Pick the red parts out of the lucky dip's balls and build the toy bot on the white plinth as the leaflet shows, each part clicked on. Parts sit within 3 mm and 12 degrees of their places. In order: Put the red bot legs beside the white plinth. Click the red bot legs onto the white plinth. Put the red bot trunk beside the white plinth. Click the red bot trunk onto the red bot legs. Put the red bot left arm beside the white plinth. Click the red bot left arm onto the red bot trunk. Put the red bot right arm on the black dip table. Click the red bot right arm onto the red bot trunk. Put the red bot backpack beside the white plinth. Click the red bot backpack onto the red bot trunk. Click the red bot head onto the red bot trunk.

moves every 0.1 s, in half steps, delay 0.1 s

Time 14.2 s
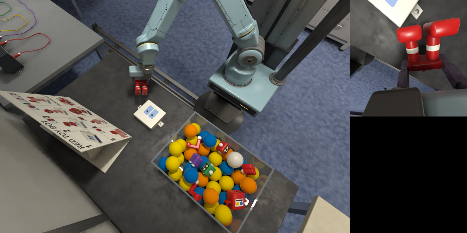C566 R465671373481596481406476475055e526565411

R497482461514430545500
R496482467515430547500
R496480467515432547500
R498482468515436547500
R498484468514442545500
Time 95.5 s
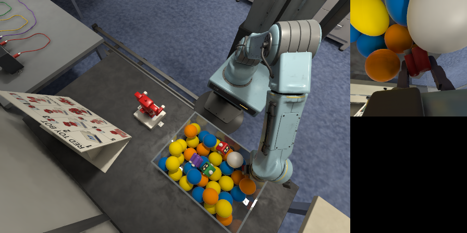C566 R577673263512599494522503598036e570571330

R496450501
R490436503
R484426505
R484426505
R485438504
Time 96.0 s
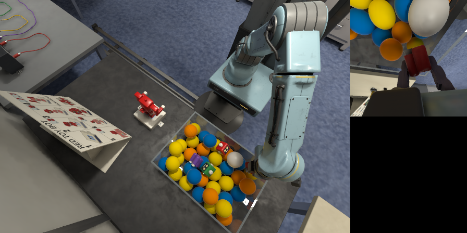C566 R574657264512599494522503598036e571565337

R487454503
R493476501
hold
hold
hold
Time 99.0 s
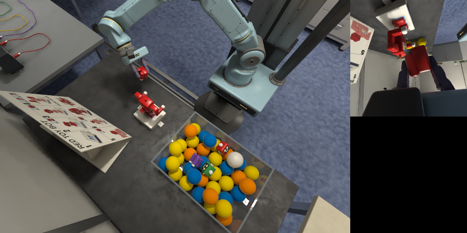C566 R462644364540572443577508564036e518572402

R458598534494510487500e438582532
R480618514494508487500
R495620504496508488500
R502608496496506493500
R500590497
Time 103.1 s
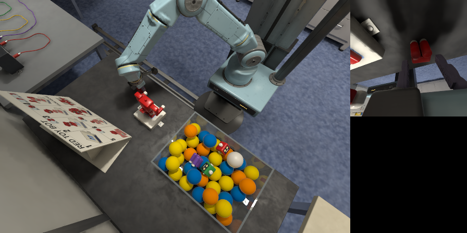C566 R461682371513599510437500578051e512579391

R503522503500500500460
R498510504500500500460
R495504507500500500460
R497500505500500500460
R500496503
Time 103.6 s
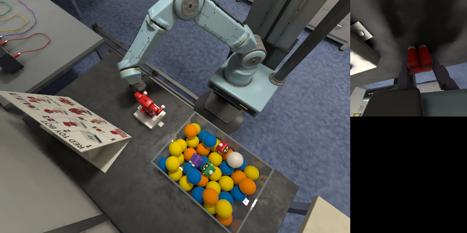C566 R461687372513599510437500577040e510581391

R500476500
R500452500
R500438500
R500440500
R500462500
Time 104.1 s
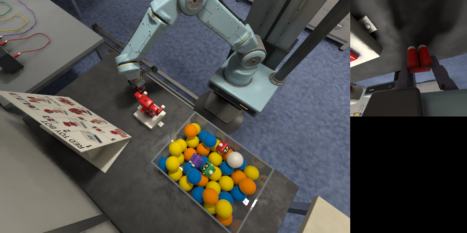C566 R461678372513599510437500578039e514577391

hold
hold
hold
R502474490500498500500
R504444479500496500500
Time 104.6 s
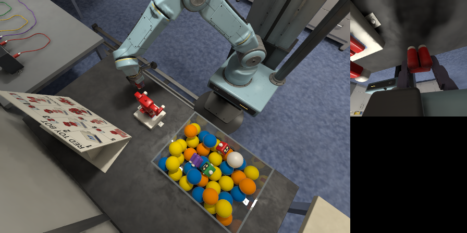C566 R461673372513599510437500578039e516574392

R505414468501494502500
R506396459500492500500
R509388451500490500500
R510394440502488499500e529478482
R514422416502486499500
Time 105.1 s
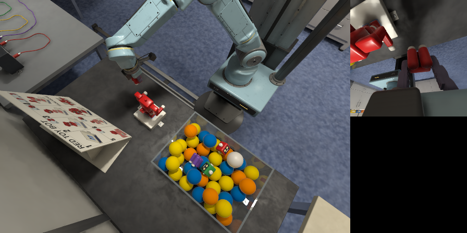C566 R462650363511599511432500573039e525566388

R518458395500488497500
R521494380502488499500
R517524385500490500500
R513548415500494500500
R508562450500496500500
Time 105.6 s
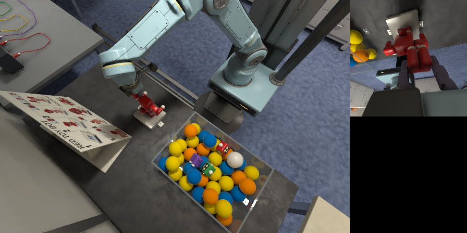C566 R467640335511598514424500565039e526569375

R504556479
R501544494
R501530502
R500520500
R500510500
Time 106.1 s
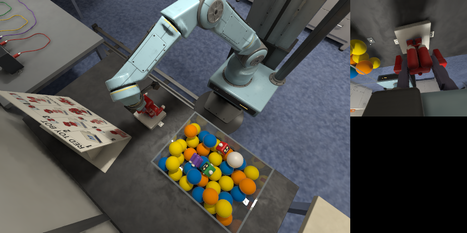C566 R468654328511598514423500564039e522574370

hold
hold
hold
R501502502
R503504503500502500500
R503504503
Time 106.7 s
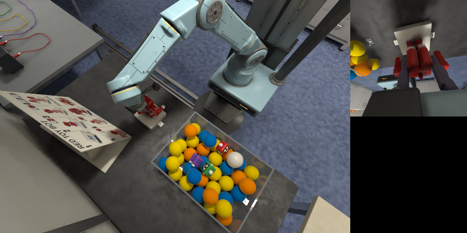C566 R469655328511598514423500564039e522574370

R500504503
R500506500
R500510500
R500510500
R500508500
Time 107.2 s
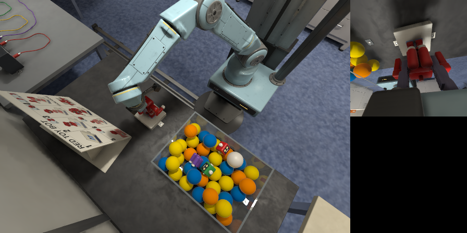C566 R469657328511599513423499564039e521575370

hold
hold
hold
R501508502
R501514502
R500514500
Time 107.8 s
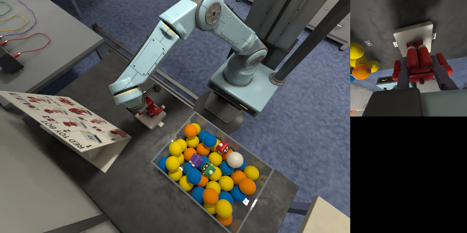C566 R469659328511599513423499564039e521575370

R500512500
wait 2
R501504502
R501496502
hold
R501496502
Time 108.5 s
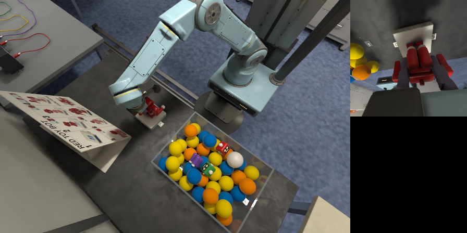C566 R469659328511599513424500564039e521575370

hold
hold
R500500500500500500500
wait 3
R500500500500500500510
R500500500500500500509
hold
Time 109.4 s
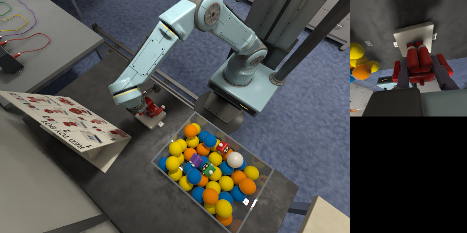C566 R469659328511598513424500564044e521575370

hold
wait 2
R500472500
R506446495500500500518
R530440486500498500500
R558454473500498497500
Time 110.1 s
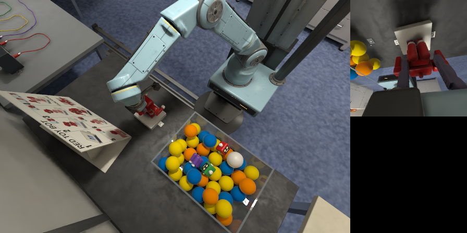C566 R469653328511599513424500564049e523573370

R589474461501498494500
R612490450499498493500
R619498447498496491500
R620500448497496490500
R622500450497496490500
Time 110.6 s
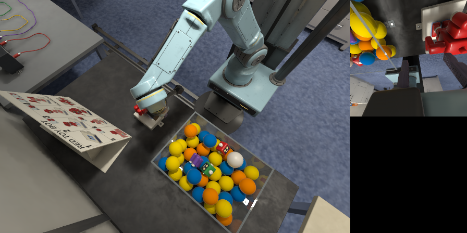C566 R494646317516598512422505562066e535564368

R623500449497496490500e535482489
R622502447497496490500e531488488
R620506448497496490500
R620514448495496491500
R617520451495496491500
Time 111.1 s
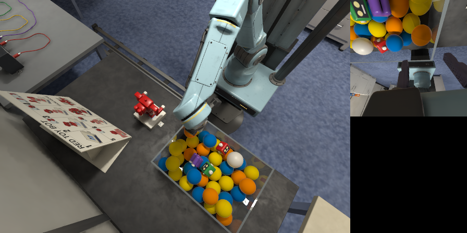C566 R527647303524596510421514559066e545560364

R610528452498496491500
R604532454496498493500
R582526464496498495500
R558518476
R530510486
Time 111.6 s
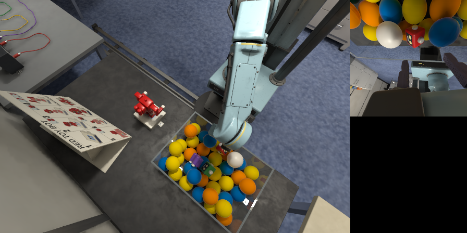C566 R556654290531595508420521556066e551561354

hold
hold
hold
R474498493502500499488
R447494486502504499500
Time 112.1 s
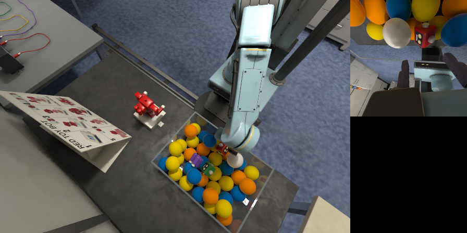C566 R560655288531595508420521556066e552562353

R445494483504526502500
R461496488511552507500
R478500492516570507500
R488502494518580506500
R495500497517586505500e520488502
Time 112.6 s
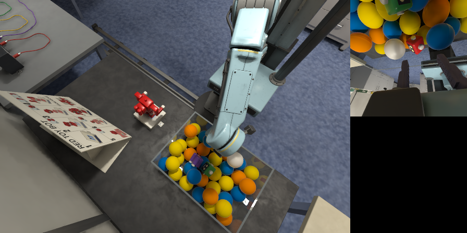C566 R549654285530595505444514581054e551563351

R495500497517586505500
R493502498517586505500
R496502495517586502500
R497502497516584500500
R496506498514578499500
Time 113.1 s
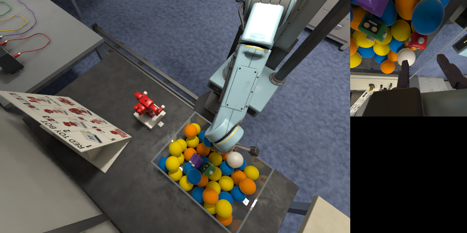C566 R548655284527596496522498598054e557560351

R499508498510562500500
R502508499507542499500
R502504499504520499500
R500502497500506500500
R500500500
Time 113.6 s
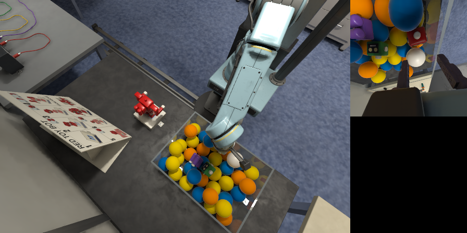C566 R547656284525596491566490575054e562559349

hold
hold
hold
R492510509495498491494
R484520518489498483500
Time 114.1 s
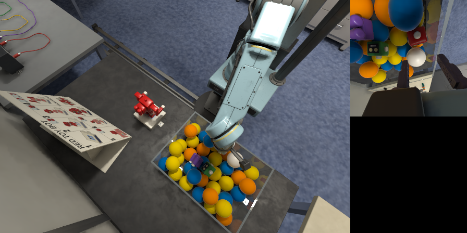C566 R548656284526596490566490575054e562559350

R480528519485498479500
R489530514484498480500
R501530507490500488500
R513528503
R516526497
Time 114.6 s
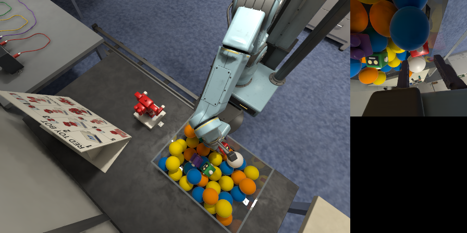C566 R545664288540590480564489576048e551562352

R510524497
R506520495
R508520494
R506518495e488512492
R506514495
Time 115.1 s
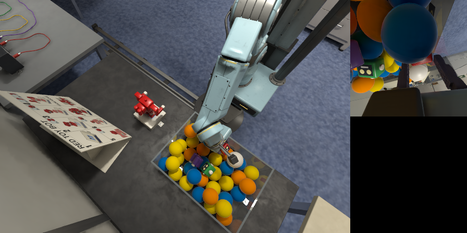C566 R548670286540590481563489576048e550565349

R503508497
hold
hold
R500500500500500500460
R500500500500500500460
R500500500500500500460
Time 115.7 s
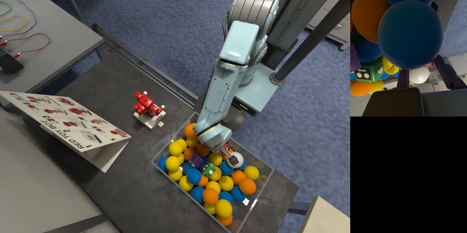C566 R548672286540590480563489576047e549566348

R500500500500500500490
R500500500500500500490
R500500500500500500490
hold
hold
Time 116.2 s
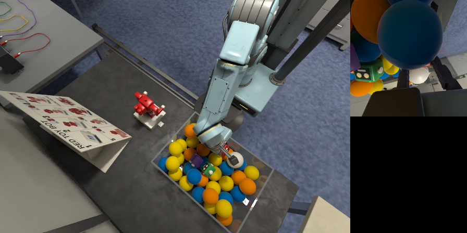C566 R548672286540590481563489576043e549566348

R499498498
R495486497
R491470492
R488450489
R486434486
R484422490
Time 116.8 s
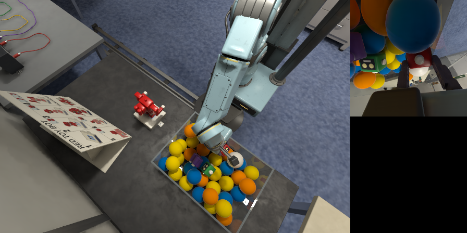C566 R546666284540590481564488576043e550564350

R485424494
R488436494
R491450495
R495472497
hold
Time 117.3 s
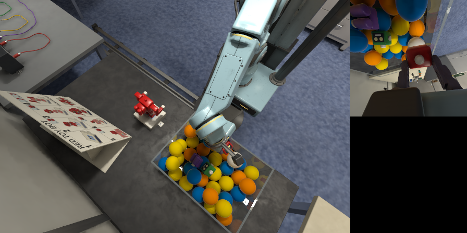C566 R543647282540590481563488576043e555559355

hold
hold
R481496518497492505500
R456490538493482511500
R433482557487468519500
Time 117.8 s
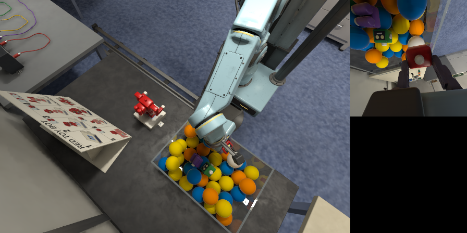C566 R541646283539590481562490578043e555558356

R421480564483458527500
R415480569482450535500
R415480569482442538500
R417480565484438541500
R417480565487438541500
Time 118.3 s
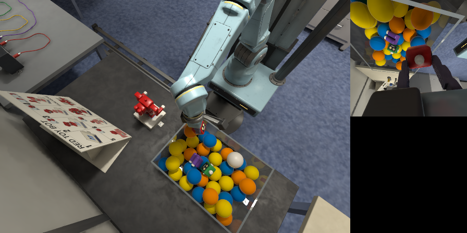C566 R520640301522595479524516596043e554553369

R419480566490438542500
R418480564493436542500
R418480564498438542500
R415480569502440540500e496494542
R412480572503444539500
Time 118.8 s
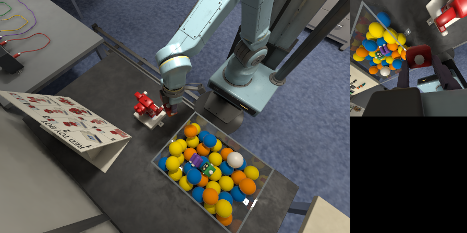C566 R497635319497597477458519589043e554550380

R410484573503450536500
R430504557505464525500
R452528539504478515500
R474540519501490507500
R492540506500498503500
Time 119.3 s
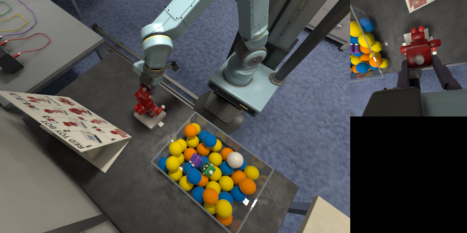C566 R477635336480595476424500565043e550551388

R502530499
R502520499
R500510500
hold
hold
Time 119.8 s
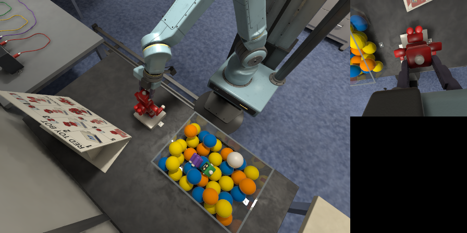C566 R476642336479595476424499564043e546552388

hold
R500504500
R497506500
R497508500497500500500
R500508500
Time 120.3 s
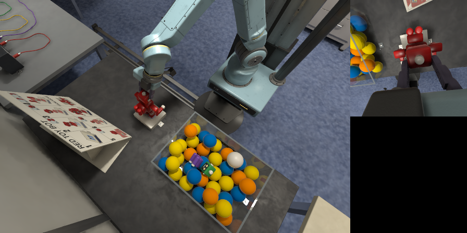C566 R476643336479595476424500564043e546553387

R501510502500500500500
R500510500
hold
hold
hold
R501510502
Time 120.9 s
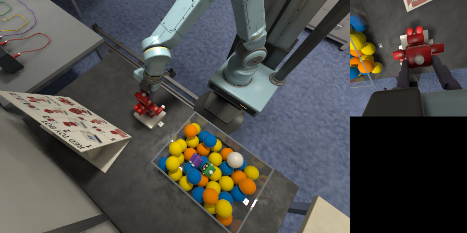C566 R476644336479595475424500564043e545553388

R501518502
R500516500
R501516502
hold
hold
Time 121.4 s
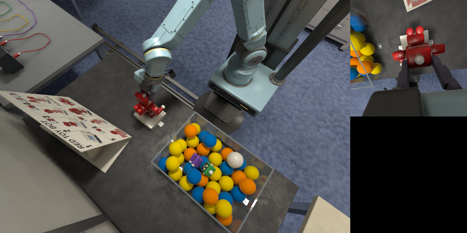C566 R476646336478594475423499564043e544553387

R501508502
R501500502
R501498502
hold
R501498502
hold
R501498502500500500510
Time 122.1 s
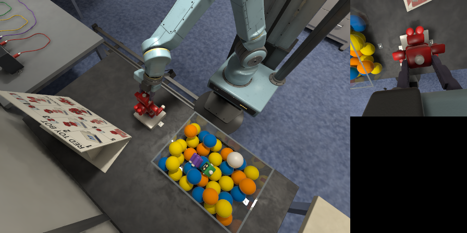C566 R476646336479594475423500564043e544553387

R501498502500500500509
hold
hold
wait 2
R501480502
R507460505502500499520
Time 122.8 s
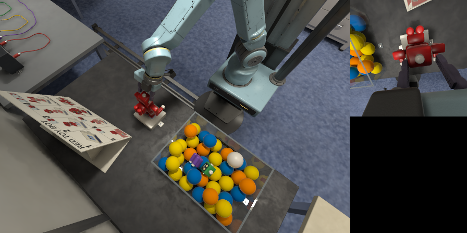C566 R476645336479594475423500564052e545553387

R522446524
R537440542503500497500
R553440562506500495500
R558448571508500494500
R550460565
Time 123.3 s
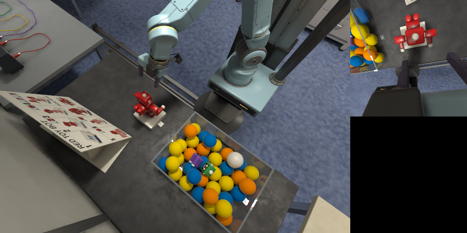C566 R483631345481596477424500564072e558547392

R538472547503500497500
R519488523
R506496508
hold
hold
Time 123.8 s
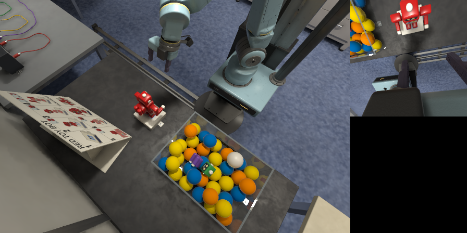C566 R492625355482596480424500565072e570544395

hold
hold
hold
hold
hold
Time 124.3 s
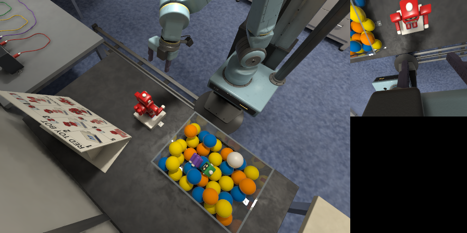C566 R492625355483596480424500565072e570544395

hold
hold
hold
hold
hold
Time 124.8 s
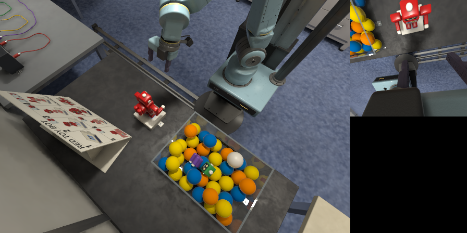C566 R492625355483596480424500565072e570544395

done
